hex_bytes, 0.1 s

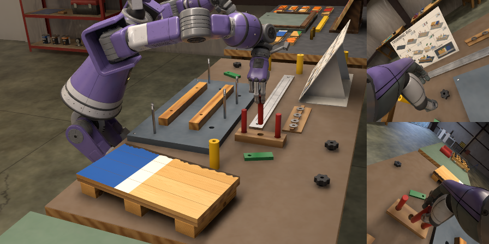R 236 563 1376, 0 100 0, -33 0 -94, 11, tips 15 33 124, 24 58 125, 6 60 125, -10 42 56. L 243 508 1936, 0 100 1, -98 0 17, 52, tips 15 -13 125, 21 -80 125, 4 -80 125, -13 -81 122. Base. Camera 716, -2 42 91, 100 5 0

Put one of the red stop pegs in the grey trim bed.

7AE6D7780800801695FFF8008008008008008008008008008008187F96D888080180080080075D800800800800800800800800800800800800800800800
